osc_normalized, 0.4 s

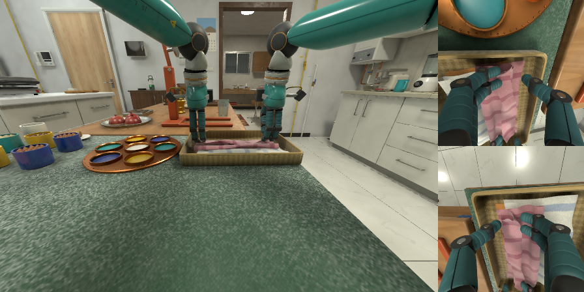R 636 -149 45, 20 -1 -98, -98 0 -20, 31, tips 0 -25 145, 12 23 147, -12 23 147. L 635 57 43, 21 -1 -98, 98 0 21, 33, tips 0 27 146, 12 -25 147, -12 -22 146. Base. Head 0 22. Camera 190 0 181, 93 0 -38, 0 -100 0

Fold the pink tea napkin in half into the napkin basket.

[0.013, 0.011, 0.041, 0.004, 0.226, 0.001, 0.52, 0.000, 0.000, 0.000, 0.000, 0.000, 0.000, 0.000, 0.000, 0.000, 0.012, -0.010, 0.043, 0.005, 0.228, -0.001, 0.52, 0.000, 0.000, 0.000, 0.000, 0.007, -0.001, 0.000, 0.000, 0.000, 0.000, 0.000, 0.000, 0.000, 0.000]
